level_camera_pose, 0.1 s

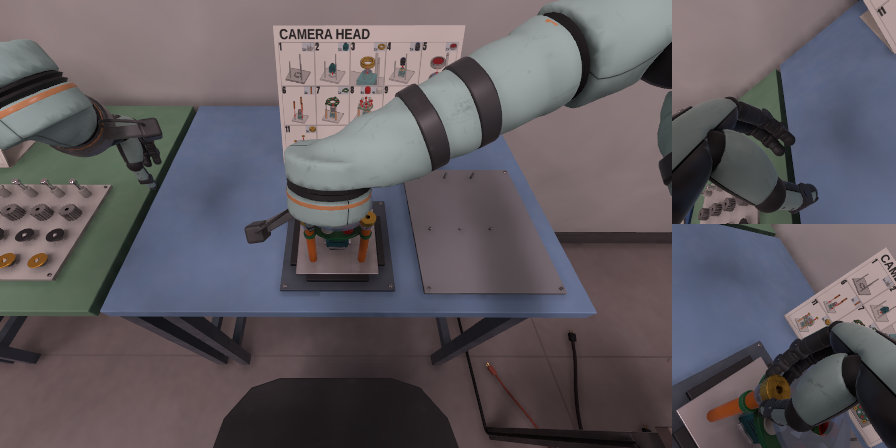R -47 359 266, 0 100 0, -30 0 95, 17, tips 10 23 104, 21 51 106, 5 54 105. L -283 305 315, 0 100 0, 34 0 -94, 39, tips 13 -13 105, 20 -65 105, 5 -65 106. Base. Head 0 48. Camera 509, 0 82 58, 100 0 0
R488590317500600500470500595017t500500500i500500500m500500500 L429576329500600500534500406039t500500500i500500500m500500500 B500500500 E500500

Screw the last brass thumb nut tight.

R489590317500600500472500596003t506524491i497488496m499488495
